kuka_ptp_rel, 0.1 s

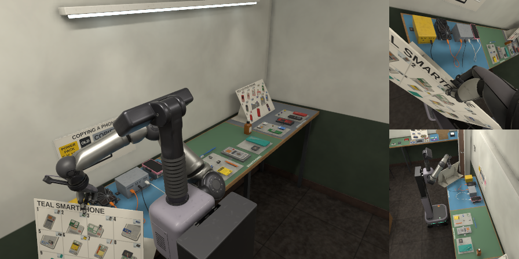R joints 141 -7 69 86 -45 -86 142, 365 159 283, -16 34 -93, 39 -84 -37, 0, tips 12 33 104, 20 42 105, 4 44 104, -8 35 48. Torso joints 811. Base. Camera -408 384 917, 63 -64 -44, -73 -68 -5

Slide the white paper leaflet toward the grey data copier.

PTP_REL {A1 0.43, A2 -0.13, A3 0.21, A4 -0.74, A5 0.43, A6 -0.70, A7 -0.37}
